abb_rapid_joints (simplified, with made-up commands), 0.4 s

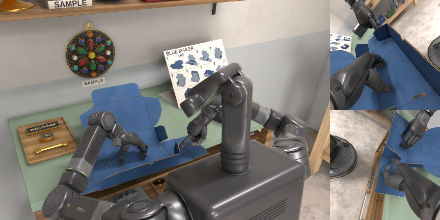R joints 71 55 -50 111 90 -90 -20, 437 -230 843, -12 -24 -96, 30 92 -27, 0, tips 36 85 80, 26 143 97, 5 40 64, -10 37 58, -22 37 54. L joints 70 22 -49 86 84 -86 -43, 522 35 817, 1 -1 -100, 7 100 -1, 70, tips 15 -4 124, 21 -90 125, 4 -89 125, -12 -90 122, -28 -91 109. Torso joints 174. Base. Camera -300 414 1569, 73 -46 -51, -51 -86 4
T_ROB_R: MoveAbsJ [71.4,55.5,-50.3,111.5,90.2,-90.5,-20.5], v10, fine, tool0;
T_ROB_R: g_MoveTo 0.0;
T_ROB_R: Set_thumb [35.6,85.5,80.4];
T_ROB_R: Set_index [25.6,143.5,97.0];
T_ROB_R: Set_middle [5.3,40.0,63.7];
T_ROB_R: Set_ring [-10.0,37.3,58.2];
T_ROB_R: Set_little [-21.6,37.5,54.5];
T_ROB_L: MoveAbsJ [70.4,22.3,-48.8,85.6,83.9,-85.9,-43.2], v10, fine, tool0;
T_ROB_L: g_MoveTo 70.4;
T_ROB_L: Set_thumb [15.3,-4.1,124.4];
T_ROB_L: Set_index [21.0,-89.6,125.4];
T_ROB_L: Set_middle [4.3,-89.5,125.1];
T_ROB_L: Set_ring [-12.5,-89.6,121.5];
T_ROB_L: Set_little [-27.6,-91.3,108.5];
Set_torso [173.7];
Set_base [0.0,0.0,0.0];

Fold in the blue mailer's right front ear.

T_ROB_R: MoveAbsJ [74.7,45.1,-53.3,107.0,88.1,-92.9,-28.7], v150, fine, tool0;
T_ROB_R: Set_thumb [35.7,85.6,80.4];
T_ROB_R: Set_index [27.9,145.4,94.5];
T_ROB_R: Set_middle [5.4,40.0,63.6];
T_ROB_R: Set_ring [-10.1,37.2,58.2];
T_ROB_R: Set_little [-21.4,37.4,54.5];
T_ROB_L: MoveAbsJ [69.0,22.3,-49.1,85.1,83.7,-85.1,-44.3], v30, fine, tool0;
T_ROB_L: g_MoveTo 55.4;
T_ROB_L: Set_thumb [15.0,-10.5,124.9];
T_ROB_L: Set_index [21.0,-89.9,125.4];
T_ROB_L: Set_middle [3.3,-93.5,126.1];
T_ROB_L: Set_ring [-13.2,-89.7,121.5];
T_ROB_L: Set_little [-27.5,-90.7,109.3];
Set_torso [172.8];
Set_base [0.1,0.1,0.0];
